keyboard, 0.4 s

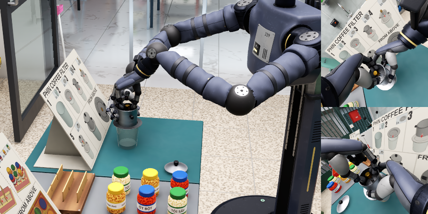R -98 811 1653, 37 48 -80, -91 0 -41, 60, tips 14 9 124, 23 84 126, 6 84 125, -10 43 56, -22 42 51. L -95 774 1649, 2 100 -3, 99 -3 -16, 23, tips 15 -28 124, 24 -66 125, 6 -65 125, -10 -40 64, -22 -40 57. Base. Camera 929, 1 43 90, 100 -2 0

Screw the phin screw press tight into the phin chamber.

R> x15 L> a1 k1 q51 j1 x10 thumb 0 -4 0 index 0 7 0 middle 0 7 0 ring 0 0 1 little 0 0 1
